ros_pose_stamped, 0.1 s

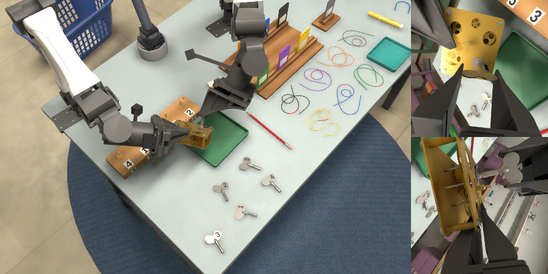R 415 -154 141, 50 79 -34, -35 55 76, 5. L 398 -79 146, 15 -67 -72, -44 61 -66, 43. Camera 857 -385 898, -44 29 -85, 62 79 -5
right_pose: {position: {x: 0.4151, y: -0.1538, z: 0.1408}, orientation: {x: -0.026, y: 0.819, z: 0.474, w: 0.323}}
right_gripper: {position: 0.0054}
left_pose: {position: {x: 0.3978, y: -0.0794, z: 0.1455}, orientation: {x: 0.240, y: -0.897, z: 0.372, w: 0.013}}
left_gripper: {position: 0.0435}

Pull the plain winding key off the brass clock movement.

right_pose: {position: {x: 0.4145, y: -0.1533, z: 0.1412}, orientation: {x: -0.027, y: 0.818, z: 0.476, w: 0.322}}
right_gripper: {position: 0.0038}
left_pose: {position: {x: 0.3966, y: -0.0791, z: 0.1463}, orientation: {x: 0.241, y: -0.898, z: 0.369, w: 0.008}}
left_gripper: {position: 0.0335}
